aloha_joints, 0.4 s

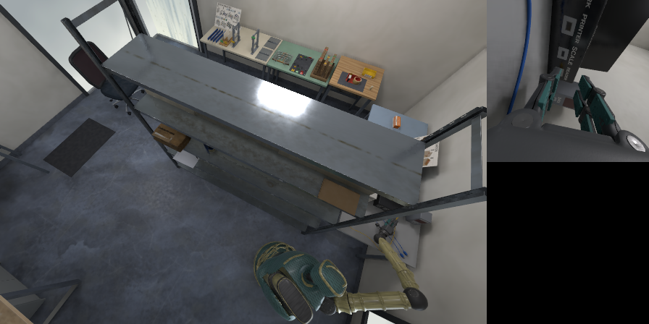R joints 126 27 28 100 -3 51 54, 995 -207 67, 100 6 -8, 8 0 100, 34. Torso joints 417. Base. Camera -221 441 1776, 26 33 -91, 80 -60 2
[2.200, 0.469, 0.485, 1.751, -0.058, 0.889, 0.943, 0.30, 0.417, 0.000, 0.000, 0.000]

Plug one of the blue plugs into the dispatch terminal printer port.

[2.197, 0.457, 0.485, 1.732, 0.018, 0.916, 1.003, 0.30, 0.417, 0.000, 0.000, 0.000]
